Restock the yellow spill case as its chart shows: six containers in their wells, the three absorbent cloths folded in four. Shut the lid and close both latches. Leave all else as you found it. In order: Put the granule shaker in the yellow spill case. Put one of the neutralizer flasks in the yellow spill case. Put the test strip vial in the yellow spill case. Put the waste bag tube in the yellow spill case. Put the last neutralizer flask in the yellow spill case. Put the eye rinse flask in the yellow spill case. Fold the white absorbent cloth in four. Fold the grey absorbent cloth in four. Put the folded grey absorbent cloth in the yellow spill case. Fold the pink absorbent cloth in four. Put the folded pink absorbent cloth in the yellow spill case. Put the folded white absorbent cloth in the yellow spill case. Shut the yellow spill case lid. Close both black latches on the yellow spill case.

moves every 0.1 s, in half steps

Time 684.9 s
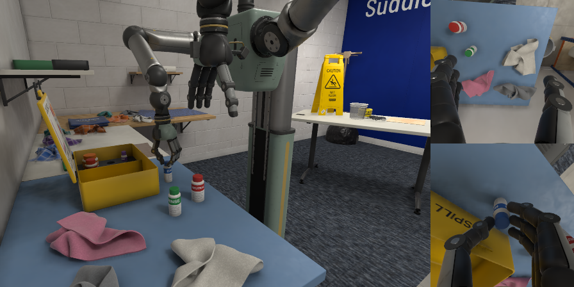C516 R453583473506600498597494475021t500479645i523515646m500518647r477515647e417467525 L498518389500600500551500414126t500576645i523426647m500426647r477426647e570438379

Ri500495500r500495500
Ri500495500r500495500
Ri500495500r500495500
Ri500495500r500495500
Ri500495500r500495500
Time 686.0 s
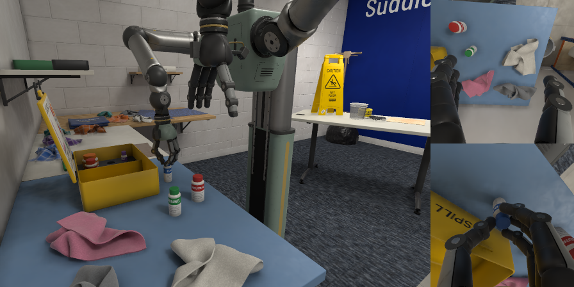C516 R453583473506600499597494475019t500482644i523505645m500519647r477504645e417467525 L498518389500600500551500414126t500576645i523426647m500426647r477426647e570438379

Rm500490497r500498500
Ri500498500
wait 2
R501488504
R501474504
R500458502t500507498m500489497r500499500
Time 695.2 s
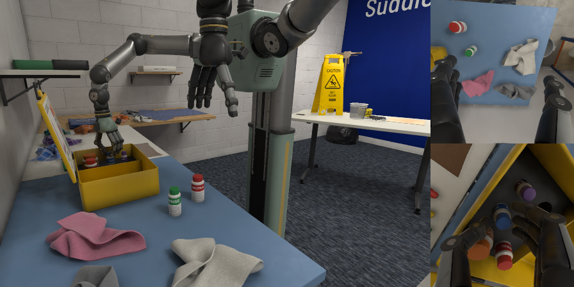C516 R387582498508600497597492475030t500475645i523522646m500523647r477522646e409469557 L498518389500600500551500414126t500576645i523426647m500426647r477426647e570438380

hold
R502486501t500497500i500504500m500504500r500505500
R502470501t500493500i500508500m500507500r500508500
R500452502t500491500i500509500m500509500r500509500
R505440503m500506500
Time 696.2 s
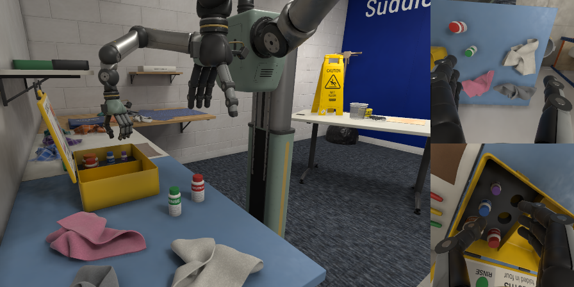C516 R400563497506600497591494460048t500466645i523532647m500532647r477532646e409459565 L498518389500600500551500414126t500576645i523426647m500426647r477426647e570438380

R587492494502534501500e500498500
R587492494502532501500e500500492
R590494497502532501500
R589494496502532501500
R587494496502532501500
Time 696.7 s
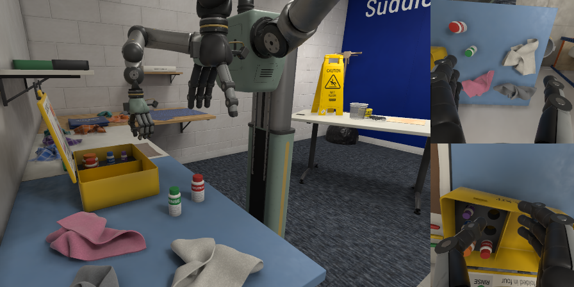C516 R424562495502600498575497434048t500466645i523532647m500532647r477532646e409459563 L498518389500600500551500414126t500576645i523426647m500426647r477426647e570438380

R587494494502532501500
R589494496502532501500
R579494496502530500500e504498454
R567494497502526500500
R551496498502520500500
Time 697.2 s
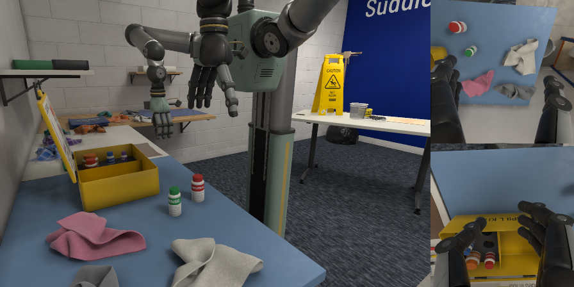C516 R445560493500600499555499416048t500466645i523532647m500532647r477532646e410460552 L498518389500600500551500414126t500576645i523426647m500426647r477426647e570438380

R535498500502514500500e505492470
R517498502e504488483
R507498503e501494496
hold
hold
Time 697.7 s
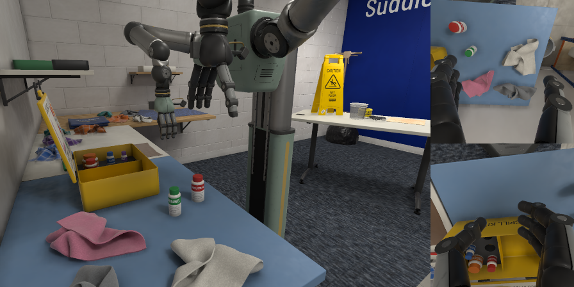C516 R448560493500600500551500414048t500466645i523532647m500532647r477532646e411458548 L498518389500600500551500414126t500576645i523426647m500426647r477426647e570439380

hold
B500506500
B500516501
B501528501
B501539501
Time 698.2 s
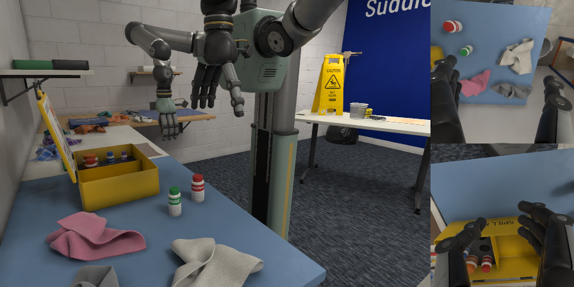C516 R451560486501600499551499414048t500466645i523532647m500532647r477532646e413458543 L501517383500600500551500414126t500576645i523426647m500426647r477426647e573438374

R506498492500500502500 B501548501
R505498495 B501554502
B501559502
B501561502
B501559502
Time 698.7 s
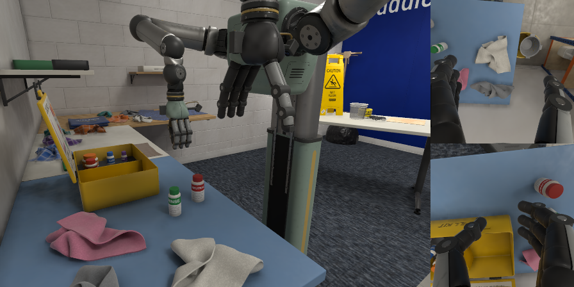C516 R467560458500600500552500414048t500466645i523532647m500532647r477532646e427458516 L518518354500600500552500415126t500576645i523426647m500426647r477426647e588438348

B501557502
B501551502
B501544501
B501536501
B500524501
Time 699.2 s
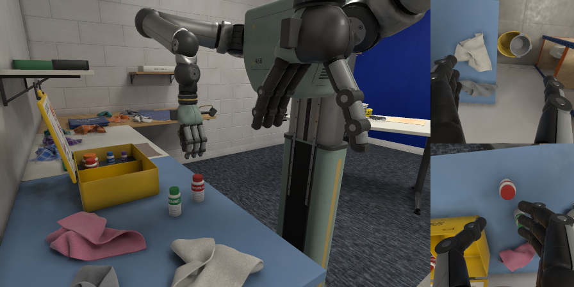C516 R479560435500600500552500415048t500466645i523532647m500532647r477532646e440458492 L530518332500600501552501415126t500576645i523426647m500426647r477426647e601438325

B500513501
hold
hold
hold
hold
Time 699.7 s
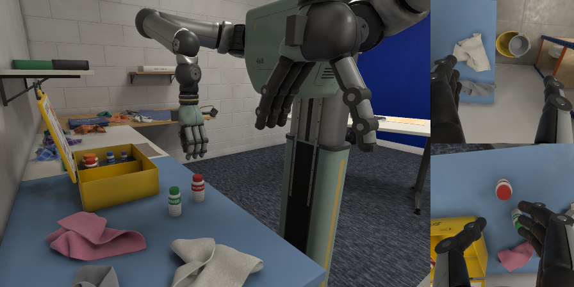C516 R479560435500600499552499415048t500466645i523532647m500532647r477532646e442458489 L531518332500600500552500415126t500576645i523426647m500426647r477426647e603438323

hold
hold
hold
hold
hold
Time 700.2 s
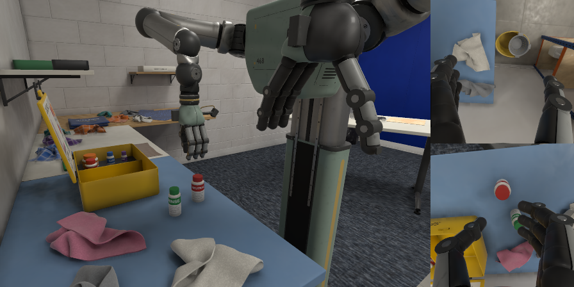C516 R480560434500600500552500415048t500466645i523532647m500532647r477532646e442458489 L531518331500600500552500415126t500576645i523426647m500426647r477426647e603438323

R503506505t500501500m500499500
R510516506t500505499i500498500m500498500r500498500
R514526507498502499500t500501500i500499500r500499500
R514534509t500502500i500499500r500499500
R513536513498502499500t500500501i500499500r500499500
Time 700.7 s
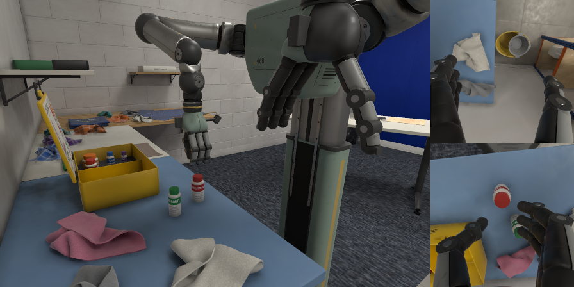C516 R483567435501600499551498414044t500468645i523531647m500530647r477531646e441463488 L531518331500600500552500415126t500576645i523426647m500426647r477426647e603438322

R515538513
R512538509498500499500
R510538508498500499500
R505538505t500500499
R503538503
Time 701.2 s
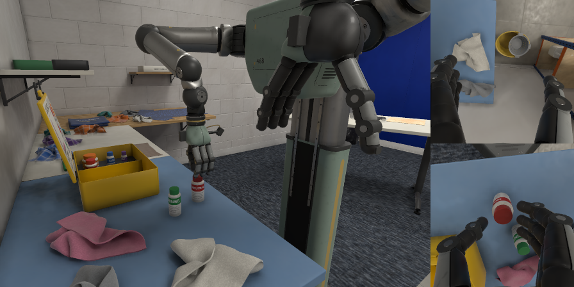C516 R485577437502600497551497414044t500469645i523530647m500530647r477530646e441471488 L531518331500600500552500415126t500576645i523426647m500426647r477426647e603438322

R503532503e503520493
R501522504498500500500e501510498
R500510502e500508502
Re499502502
R500500502
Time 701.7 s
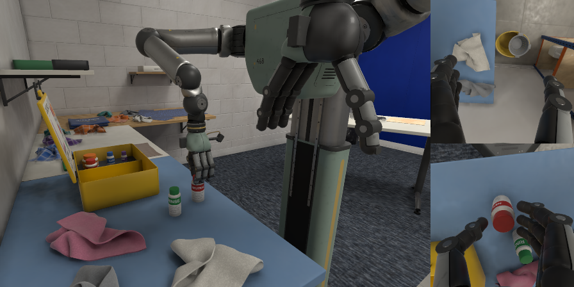C516 R485582437502600497551496414044t500468645i523530647m500530647r477530646e441475487 L531518331500600500552500415126t500576645i523426647m500426647r477426647e603438323

hold
Rt500501500i500498500m500498500r500499500
Rt500504500i500495500m500495500r500495500
Rm500495500
Rt500504500i500495500m500495500r500495500
Rt500504500i500495500m500495500r500495500
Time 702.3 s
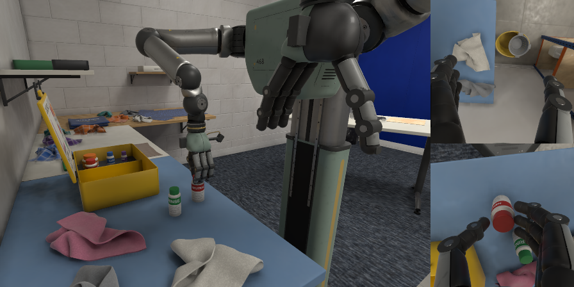C516 R485582437502600497551496414036t500472645i523525646m500525647r477526646e441475487 L531518331500600500552500415126t500576645i523426647m500426647r477426647e603439323

Rt500504500i500495500m500495500r500495500
Rt500504500i500495500m500495500r500495500
Rt500504500i500495500m500499500r500495500
Rt500499500i500495500r500496500
Ri500495500r500495500
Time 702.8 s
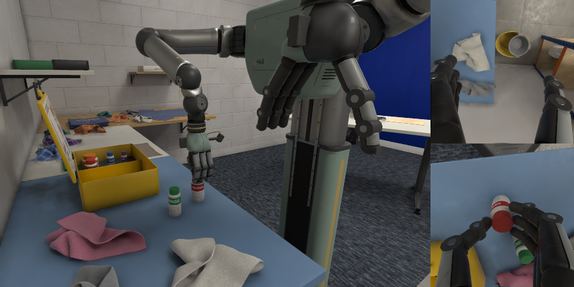C516 R485582437502600497551496414030t500475645i523518647m500523647r477518646e441475487 L531518331500600500552500415126t500576645i523426647m500426647r477426647e603439323

Ri500495500r500495500
Ri500495500r500495500
Ri500495500r500495500
Ri500495500r500495500
Ri500495500r500495500
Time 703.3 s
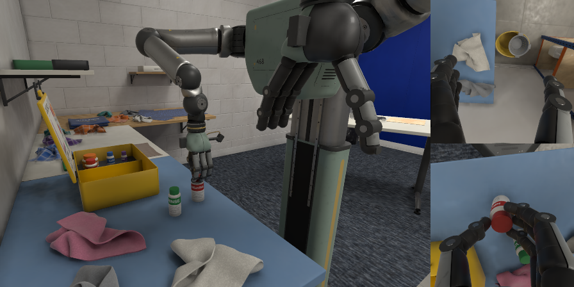C516 R485582437502600497551496414031t500474645i523511647m500523647r477511647e441475487 L531518331500600500552500415126t500576645i523426647m500426647r477426647e603439323

Ri500495500r500495500
Ri500495500r500495500
Ri500499500r500499500
Rt500504499i500499499m500497499r500499499
Rt500506499m500496499r500499499
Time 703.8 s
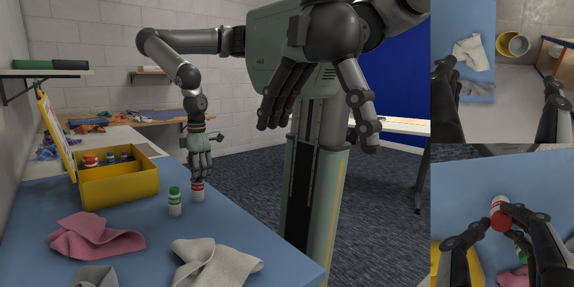C516 R485582437502600497551496414031t500474645i523506646m500522647r477507647e441475487 L531518331500600500552500415126t500576645i523426647m500426647r477426647e603439323

Ri500499499m500496499r500498499
Rt500506499i500498499m500495499r500497499
Rt500507498m500494498r500497498
Rm500493498
Rt500508498i500497499m500492498r500496499
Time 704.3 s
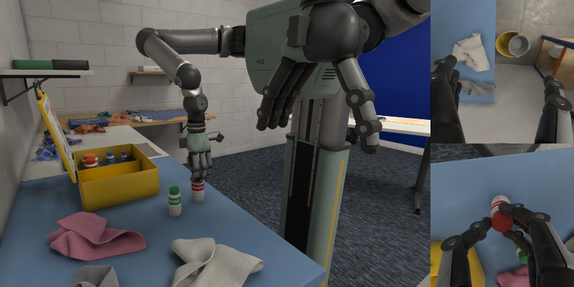C516 R485582437502600497551496414028t500476644i523504645m500522647r477506645e441475487 L531518331500600500552500415126t500576645i523426647m500426647r477426647e603439323

R500496502m500491498
R500486502t500508498
R499474504t500509498
R497458505t500509497i500499500m500490497
R495446505t500510497i500498500m500489497r500496499
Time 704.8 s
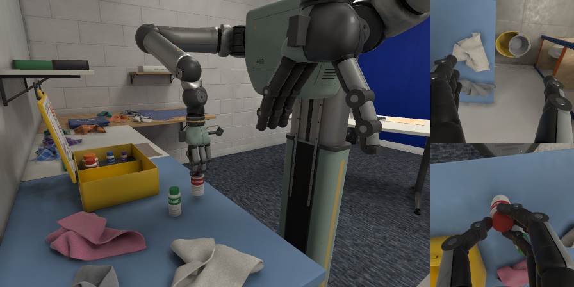C516 R485575437502600497551496414027t500477644i523501645m500522647r477505646e441471489 L531518331500600500552500415126t500576645i523426647m500426647r477426647e603439323

R489434507t500511496i500498499m500488496r500496498
R482430512
R469434517i500498499m500487496
R458440522r500498500e502454553
R451444526e504456561
